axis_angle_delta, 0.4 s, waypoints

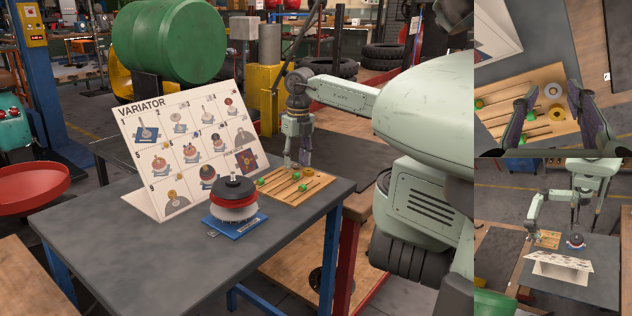R 720 -239 36, 0 0 -100, -14 -99 0, 52. Camera 11 487 500, 74 -53 -41, -59 -81 -3

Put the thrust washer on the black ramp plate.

position: 0.0 0.0 0.0; rotation: -0.58 -0.80 -0.17 0.1; gripper: 1.9
